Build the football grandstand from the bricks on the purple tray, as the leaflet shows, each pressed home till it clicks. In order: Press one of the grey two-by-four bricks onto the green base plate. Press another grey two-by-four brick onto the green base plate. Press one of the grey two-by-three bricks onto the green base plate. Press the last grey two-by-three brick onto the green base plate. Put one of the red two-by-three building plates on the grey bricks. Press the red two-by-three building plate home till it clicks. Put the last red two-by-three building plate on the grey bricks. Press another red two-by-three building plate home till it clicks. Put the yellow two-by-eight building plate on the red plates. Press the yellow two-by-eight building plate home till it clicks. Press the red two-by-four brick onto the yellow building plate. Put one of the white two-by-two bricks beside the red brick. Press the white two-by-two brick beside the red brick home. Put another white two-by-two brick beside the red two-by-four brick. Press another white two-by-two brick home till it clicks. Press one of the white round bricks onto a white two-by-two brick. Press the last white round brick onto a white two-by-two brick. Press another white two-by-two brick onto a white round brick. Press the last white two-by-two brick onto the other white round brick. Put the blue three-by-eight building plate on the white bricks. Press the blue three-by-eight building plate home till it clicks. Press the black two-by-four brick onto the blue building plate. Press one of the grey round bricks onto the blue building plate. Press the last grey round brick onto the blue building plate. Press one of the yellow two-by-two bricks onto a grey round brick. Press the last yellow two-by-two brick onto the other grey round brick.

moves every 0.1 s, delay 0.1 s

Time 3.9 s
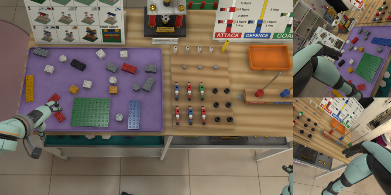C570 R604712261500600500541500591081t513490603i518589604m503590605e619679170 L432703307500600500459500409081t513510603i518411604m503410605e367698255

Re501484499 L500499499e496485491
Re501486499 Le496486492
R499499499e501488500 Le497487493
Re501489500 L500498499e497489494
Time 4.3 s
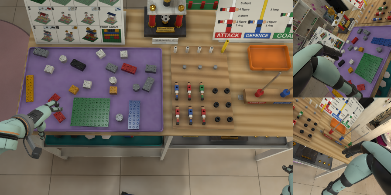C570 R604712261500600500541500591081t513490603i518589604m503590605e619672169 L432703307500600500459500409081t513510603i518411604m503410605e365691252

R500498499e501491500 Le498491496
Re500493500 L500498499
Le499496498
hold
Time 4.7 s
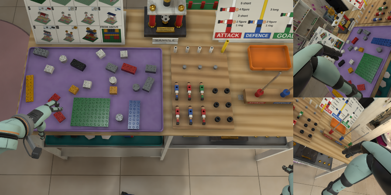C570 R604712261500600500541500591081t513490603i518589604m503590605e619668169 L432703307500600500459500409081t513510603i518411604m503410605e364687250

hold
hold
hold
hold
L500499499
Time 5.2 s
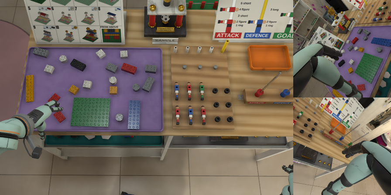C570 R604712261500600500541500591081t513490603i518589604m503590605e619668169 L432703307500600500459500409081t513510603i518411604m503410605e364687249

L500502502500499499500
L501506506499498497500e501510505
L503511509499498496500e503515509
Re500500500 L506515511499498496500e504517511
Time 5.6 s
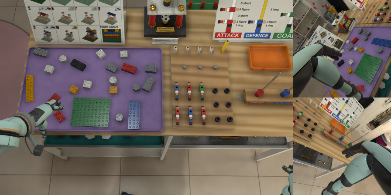C570 R604712261500600500541500591081t513490603i518589604m503590605e619668169 L433705309503600499461500408081t513510603i518411604m503410605e364689250

L510519513498497496500e506522515
L515521515498498495500e509524519
L521524515498499495500e513524522
L528526515498500496500e516525526
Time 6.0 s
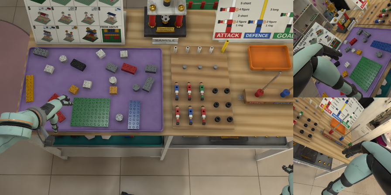C570 R604712261500600500541500591081t513490603i518589604m503590605e619668169 L438715315509599495464499407081t513510603i518411604m503410605e367697257

L535526514499502497500e519523529
L541526511499504498500e524522532
L545523508500506499500
L547520505501507501500
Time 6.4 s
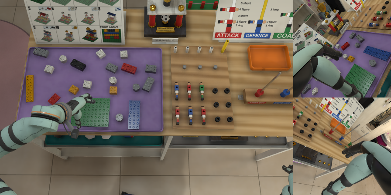C570 R604711261500600500541500591081t513490603i518589604m503590605e619667169 L455728321512599492460497408081t513510603i518411604m503410605e376707270

L546518502502507502500e529507532
L544515499503508502500e528502529
L539512498504508503500e527499526
L534509497505507503500e525497522
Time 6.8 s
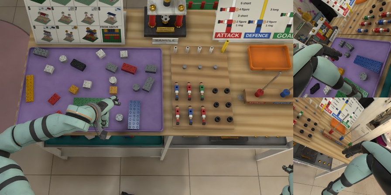C570 R604712261500600500541500591081t513490603i518589604m503590605e619667169 L475736323506600493450497414081t513510603i518411604m503410605e389710284

L527506496504506503500e521496518
L520504496503505503500e518495514
L513502497503503502500e512496509
R499498499 L506500498502502500500e506498504
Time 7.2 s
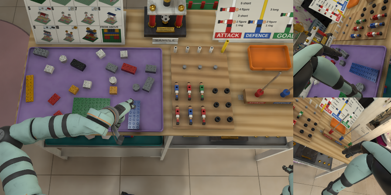C570 R605711261500600500541500591081t513490603i518589604m503590605e619667169 L486739322500600499443499418081t513510603i518411604m503410605e399708293

hold
hold
hold
L500499499
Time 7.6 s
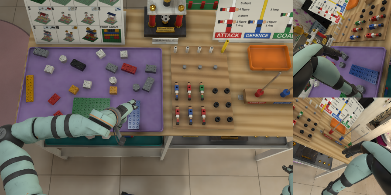C570 R604711261500600500541500591081t513490603i518589604m503590605e619667169 L487740322500600500442500419081t513510603i518411604m503410605e400707294

hold
hold
Li501500500m501500500
Li502500500
Lm502500500
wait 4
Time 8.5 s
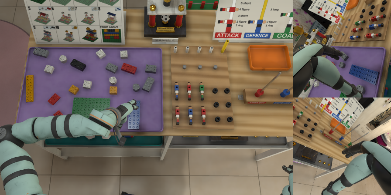C570 R604711261500600500541500591081t513490603i518589604m503590605e619667169 L487740322500600500442500419081t513510603i520411604m506411605e400707294

hold
R497499500501500502500
R491501502502501506500
R483502504503502512500
R475503507504503519500
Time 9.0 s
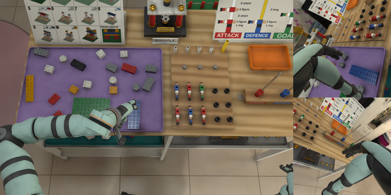C570 R602712262493600502542501591081t513490603i518589604m503590605e619668169 L487740321500600500442500419081t513510603i520411604m506411605e400707294

R468503509504505526500
R461499511504508533500e503505506
R456495513504510539500e503506507
R454488515503513546500e503507508
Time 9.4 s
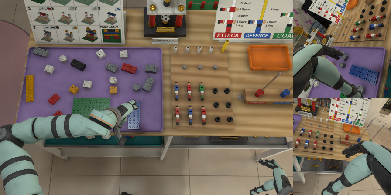C570 R585713268452587511548515587081t513490603i518589604m503590605e620670172 L487740322500600500442500419081t513510603i520411604m506411605e400707294

R456481516501517553500e503509507
R462473519497521559500e503509509
R472468522493524564500e503511511
R486465525490527569500e503513510
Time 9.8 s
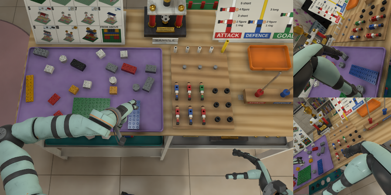C570 R566702277409526532541556572081t513490603i518589604m503590605e621673175 L487740322500600500442500419081t513510603i520411604m506411605e400707294

R503468528486530572500
R517476530482531575500
R524487528478529578500
R531495525477528581500
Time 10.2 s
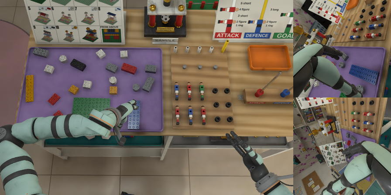C570 R570687291451451572481586547081t513490603i518589604m503590605e623679180 L487740321500600500442500419081t513510603i520411604m506411605e400707294

R536503521478528581500
R537516515479528581500e500521514
R533530508479528578500e499520513
R525540501480529574500e499520512
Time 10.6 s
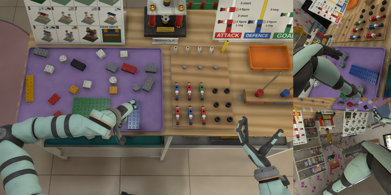C570 R589693300543477587418531548081t513490603i518589604m503590605e623687186 L487740322500600500442500419081t513510603i520411604m506411605e400707294

R516545494480529569500e498521511
R506548488480529564500e497520511
R498547484481529557500e497517511
R492542480481528549500e497516509
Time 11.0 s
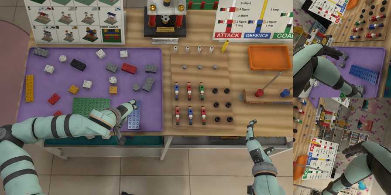C570 R595714297560551561441477577081t513490603i518589604m503590605e622696190 L487740322500600500442500419081t513510603i520411604m506411605e400707294

R488536478482526541500e497516507
R486529478483523534500e496514507
R486523479484520529500e497512505
R486517482487517523500e497510506
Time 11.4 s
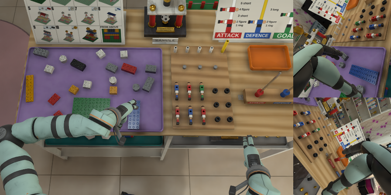C570 R589734286523595519498481598081t513490603i518589604m503590605e621703193 L487740322500600500442500419081t513510603i520411604m506411605e400707294

R488512485489514517500e497508505
R491508489491510511500e498506504
R494504492494506507500e498504503
R497501495497503504500
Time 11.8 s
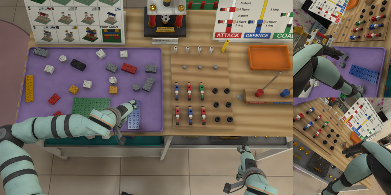C570 R583740279502600501520498598081t513490603i518589604m503590605e620707195 L487740322500600500442500419081t513510603i520411604m506411605e400707294

R499499498
hold
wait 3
R500498499
R500497498
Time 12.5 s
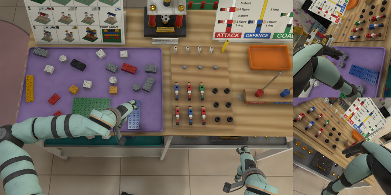C570 R583740279500600500522500598081t513490603i518589604m503590605e620707195 L487740322500600500442500419081t513510603i520411604m506411605e400707294

hold
R499498499
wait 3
Ri501500500
Rm501500500
Ri502500500
Rm502500500
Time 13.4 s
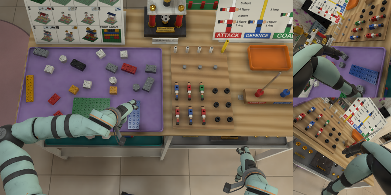C570 R583739279500600500522500598081t513490603i519589604m504590605e620707195 L487740322500600500442500419081t513510603i520411604m506411605e400707294

hold
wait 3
B501502502
B504509509
B509520518
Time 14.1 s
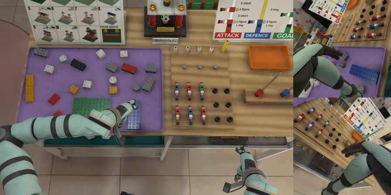C570 R582739279499600500521500598081t513490603i520589604m506590605e619707195 L486740322500600500442500418081t513510603i520411604m506411605e399707294

B513531528
B517540537
R495498502500500499500 B520548543
L497499500500500500500 B522554548
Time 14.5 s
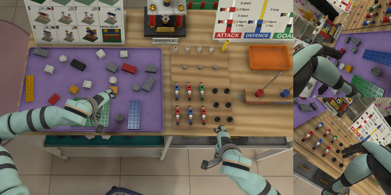C570 R562740301500600500512500599081t513490603i520589604m506590605e609707217 L462740333500600500451500413081t513510603i520411604m506411605e381707296

B523557552
B523557552
B522556551
B521553548
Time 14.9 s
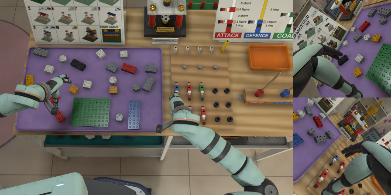C570 R530740327500600500498500600081t513490603i520589604m506590605e585707254 L426740346500600500463500407081t513510603i520411604m506411605e348707297

B519546542
B517538535
B513529526
B508519517
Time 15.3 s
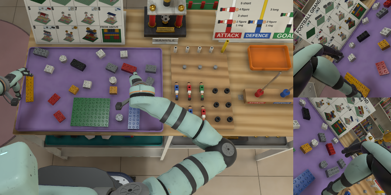C570 R495739347501600500484500599081t513490603i520589604m506590605e561707282 L390740352501600500476500403081t513510603i520411604m506411605e320707294

hold
hold
hold
hold
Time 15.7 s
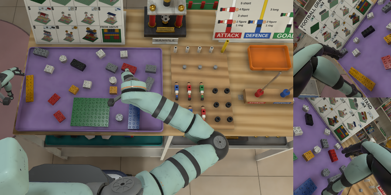C570 R488739351500600500482500598081t513490603i520589604m506590605e555706288 L383740352500600500479500402081t513510603i520411604m506411605e314707293

hold
hold
hold
hold
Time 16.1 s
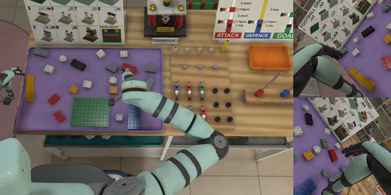C570 R488740351500600500482500598081t513490603i520589604m506590605e555707288 L383740353500600500479500402081t513510603i520411604m506411605e314707293

hold
hold
B501499500
B507493500
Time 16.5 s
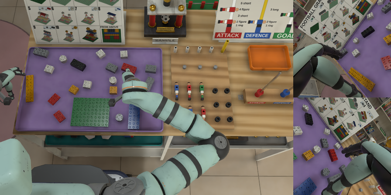C570 R488739351500600500482500598081t513490603i520589604m506590605e555707288 L383740353500600500479500402081t513510603i520411604m506411605e314707293

B516484500
B523476500
B524475500
B518482500
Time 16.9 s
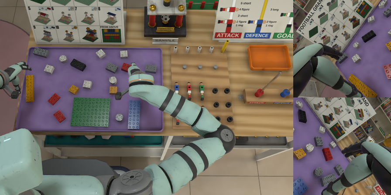C570 R495739358500600500482500598081t513490603i520589604m506590605e561707294 L390740360500600500479500402081t513510603i520411604m506411605e321707299

hold
hold
hold
hold
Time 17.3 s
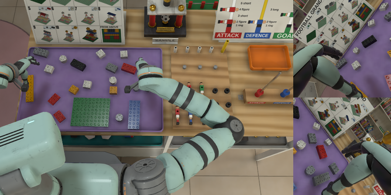C570 R500740362499600500482500598081t513490603i520589604m506590605e566706299 L395740364499600500479500402081t513510603i520411604m506411605e324707303

hold
hold
hold
hold
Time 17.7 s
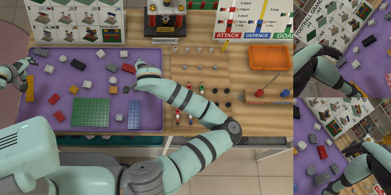C570 R499740362500600500482500598081t513490603i520589604m506590605e566707299 L394740364500600500479500402081t513510603i520411604m506411605e325707304

hold
hold
R500501500500498500500t500503501i500493501m500496500
R502505502500495500500t500509501i500488501m500490500
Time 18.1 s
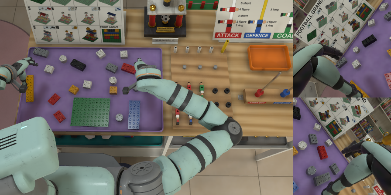C570 R499739361500600500481500598081t513490603i520589604m506590605e566707298 L394740363500600500479500402081t513510603i520411604m506411605e325707303

R504510503500491500500t500511501i500486501m500488500
R504514503500488500500t500512500i500488500m500488500
R504516503500485500500t500511500i500490500m500488500
R505518504501483500500t500510500i500496500m500490500
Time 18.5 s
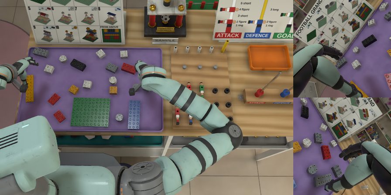C570 R500745363500600499466501594060t513502605i520572606m505576605e567709296 L394740363500600500479500402081t513510603i520411604m506411605e325707303

R505519505501483500500t500506500i500497500m500495500
R505518505500484500500t500501500i500499500m500499500
R505518505500484500500t500508499i500494499m500496499
R505519505501483500500t500501500i500499500m500499500
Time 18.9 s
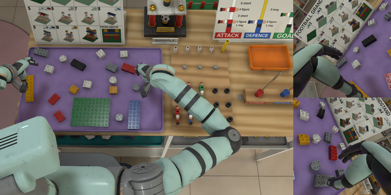C570 R503754366500600500443500582047t513509605i520568606m505569605e567713293 L394740363500600500479500402081t513510603i520411604m506411605e325707303

R505519504501483500500t500507500i500497500m500496500
R505518504500483500500t500498500i500502500m500501500
R505518505500483500500
R505518505501484500500
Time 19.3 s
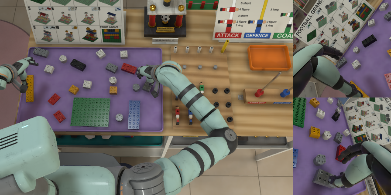C570 R505763368500600500423500564041t513513604i520566605m505567605e565716294 L394740363500600500479500402081t513510603i520411604m506411605e325707303

R504517504501484500500
R504515503500486499500
R503510502500490499500
R501506501501494500500
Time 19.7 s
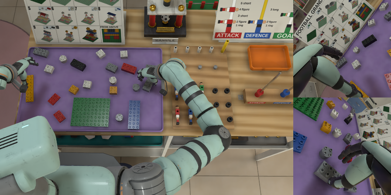C570 R507771370500600500411500545044t513511604i520568605m505568605e561721296 L394740363500600500479500402081t513510603i520411604m506411605e325707303

hold
R500499499500499500500
hold
hold
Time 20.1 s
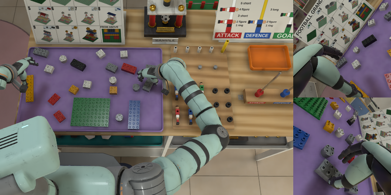C570 R507772371499600500409499542045t513511604i520568605m505568605e560722297 L394740363500600500479500402081t513510603i520411604m506411605e325707303

R501502500
R501506500500501499500
R501510500
R501512500
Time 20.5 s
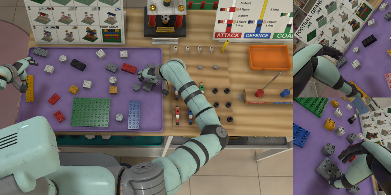C570 R507775371500600500409500542045t513511604i520568605m505568605e560722297 L394740363500600500479500402081t513510603i520411604m506411605e325707303

R501510499
R501507499t500503500i500497500m500498500
R500504499t500505500i500495500m500495500
R499502499t500505500
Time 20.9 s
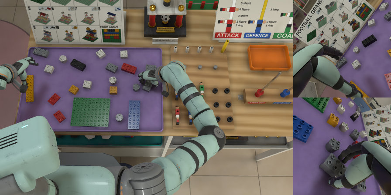C570 R508779371500600500409500542042t513512604i520566605m505567605e558725297 L394740363500600500479500402081t513510603i520411604m506411605e325707303

Rt500505500i500495500m500496500
Rt500504500i500495500m500496500
Rt500504500m500496500
Rt500503500i500496500m500496500
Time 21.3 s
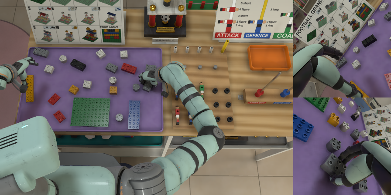C570 R507780371500600500409500542031t513517604i520560605m505562605e558725297 L394740363500600500479500402081t513510603i520411604m506411605e325707303

Rt500499500i500501500m500496500
Rt500502500i500499500m500499500
Rt501510498i500496499m500497499
R500499499t501517496i499492498m500495498
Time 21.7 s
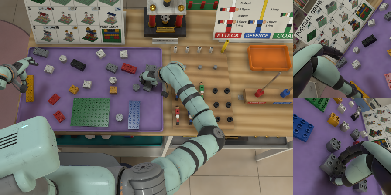C570 R507780371500600500409500542030t513517605i520560605m505559605e558725297 L394740363500600500479500402081t513510603i520411604m506411605e325707303

R500498499t501518495i499492498m500493497 L500499500t500498501i500505501m500503500
R500492499t501518495i499491498m499492497 L499501505t500492501i500511501m500508500
R498485499500501500500t501517496 L497505511500501500500t500488501i500514501m500512500
R490479496500506500500 L495511522t500488501i500512500m500512500
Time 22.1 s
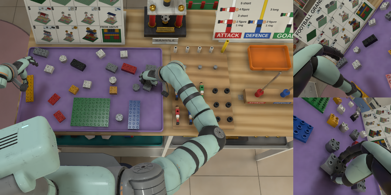C570 R508779371500600500409500542027t513520604i520559605m506559605e558725297 L394740364500600500479500402081t513509604i520416605m505414605e325707304

R482478493500511500500m500492498 L493517532501501500500i500511500m500512500
R476482490500515500500 L491520538501502500500t500495499i500504500m500512500
R473487489500517500500 L491522541501502500500t500497498i500504500m500505500
R472491488500518501500e495507501 L491523542501502500500t500493499i500503500m500505500
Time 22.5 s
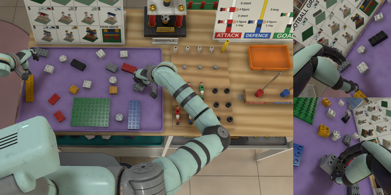C570 R499770368501600500419501559027t513520604i520559605m505559605e561721297 L390749380500600499476499403053t513495605i520430606m505431605e329712307

R471494488499518501500 L491524542501502500500t500498500
R471495488499518501500 L491525541501502500500t501485499i500510499m500510498
R471496489500518500500 L491525540501502500500t500497500i500501500m500501500
R471498489500518500500 L492525537502502500500t500489499i500504499m500504499
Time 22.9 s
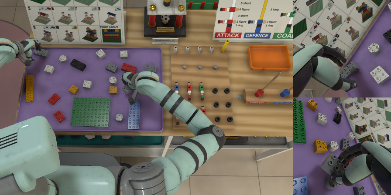C570 R486768363501600499438501579027t513520604i520559605m505559605e558725298 L386761399500600498473499404037t513487605i520437605m505437604e339718314

R471499488500518501500 L493525531t499503500i500496500m500496501
R472500488500518500500 L496520519
R472501488500519500500 L499513508
R471502488501519500500 L499506501501500501500
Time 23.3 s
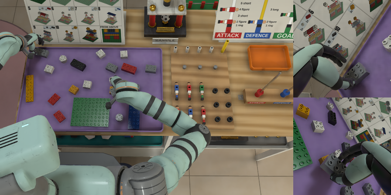C570 R473769359500600499463501593027t513520604i520559605m505559605e548733301 L384771411501600499471499404039t512486604i520434605m505434605e350720320

R471503488500518500500 L499501499
R471505488500518500500
R472507489500517500500
R477509491500514500500
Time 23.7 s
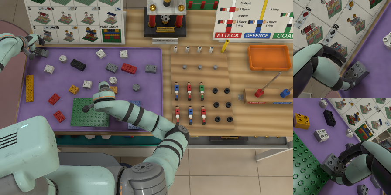C570 R460771354500600500490500600027t513520604i520559605m505559605e532744302 L384773411500600500471500404041t512488604i520434605m505434605e351721321

R483510493500511500500
R491510495500507500500
R498509497
R500505498
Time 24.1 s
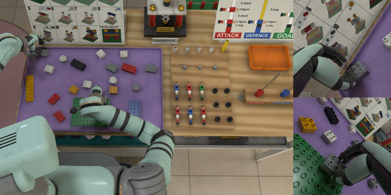C570 R454776352500600499505501600027t513520604i520559605m505559605e520750300 L384773411500600500471500404041t512488604i520434605m505434605e351721321

R501501499
hold
hold
hold
hold
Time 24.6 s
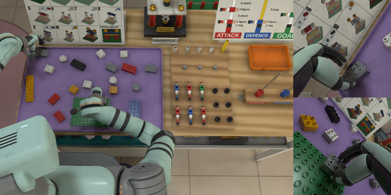C570 R454777352500600500504500600027t513520604i520559605m505559605e520750299 L384773411500600500471500404041t512488604i520434605m505434605e351721321

L501497498
L502496498
hold
hold
R500499499501500499500
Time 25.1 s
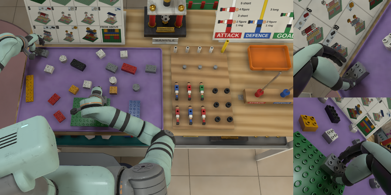C570 R454777352500600500504500600027t513520604i520559605m505559605e520750299 L384772411500600500471500404041t512488604i520434605m505434605e351721321

R499499499501501499500
R500500499
R501501499
R501502499
